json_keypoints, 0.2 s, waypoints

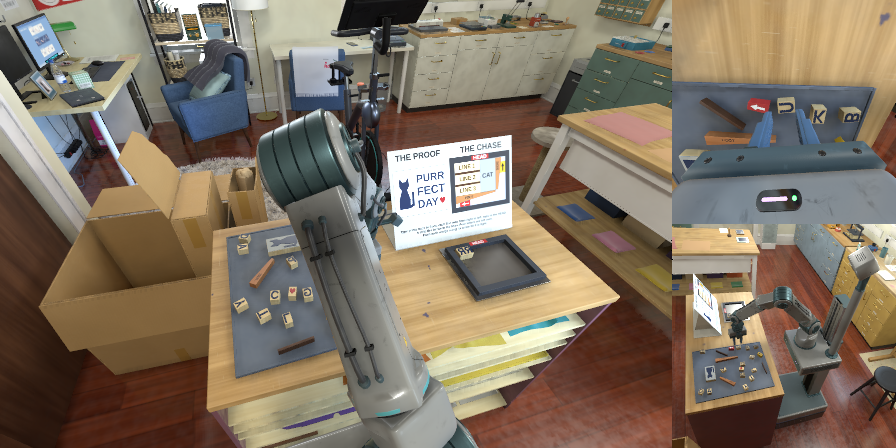R 514 -93 73, -1 0 -100, -99 -12 1, 33. Base. Camera 4 126 720, 72 -21 -67, -29 -96 0
{"arm": {"points": [514.7, -92.9, 193.4, 540.3, -89.3, 73.3, 487.7, -95.8, 73.6]}, "base": [0.0, 0.0, 0.000]}

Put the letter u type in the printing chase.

{"arm": {"points": [512.5, -93.2, 182.3, 538.1, -89.8, 62.2, 485.5, -95.9, 62.5]}}
